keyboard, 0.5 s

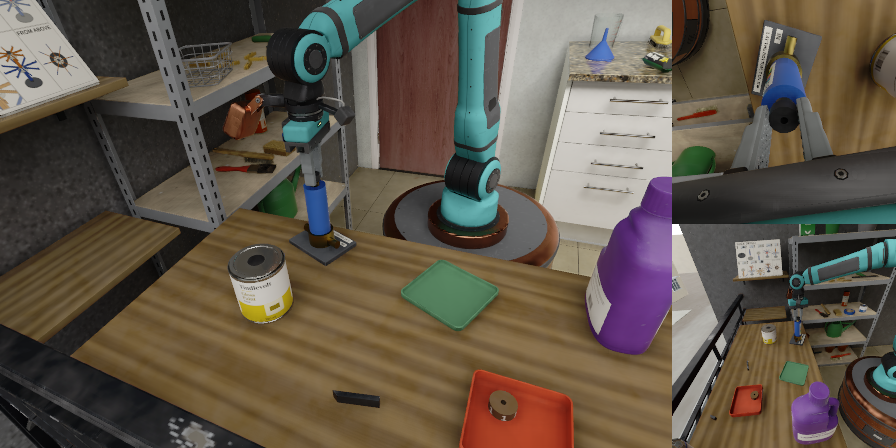R -76 369 710, 0 100 0, -33 0 -95, 25. Camera 542, -5 57 82, 100 9 0

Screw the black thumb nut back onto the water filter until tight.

> e3 x10
